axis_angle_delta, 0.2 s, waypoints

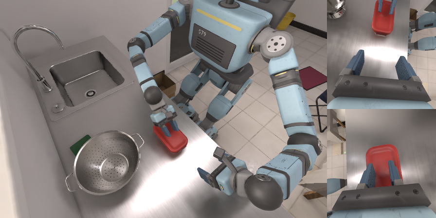R 598 237 100, -1 71 -71, 100 1 0, 34. L 598 448 164, -1 -72 -69, -100 0 1, 80. Camera 829 483 699, -37 -48 -80, -79 61 0

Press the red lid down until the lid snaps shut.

right position: 0.0 -0.7 1.4; gripper: 7.5
left position: 0.0 0.0 0.0; rotation: -0.08 0.03 1.00 0.6
